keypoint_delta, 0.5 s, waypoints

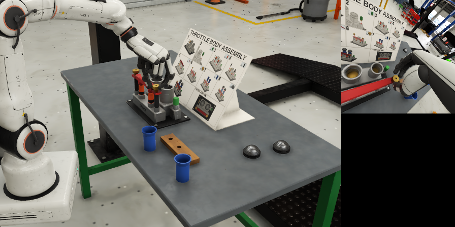R -55 598 1333, 3 100 -2, 97 -4 -26, 25, tips 16 43 175, 35 90 177, 8 88 176, -14 61 80, -32 59 72. Base. Camera 764, 0 48 88, 100 0 0

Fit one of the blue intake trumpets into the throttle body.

R499472492459501503540497497t505480502i499520501m501522502r500497509l501499509 B500500500
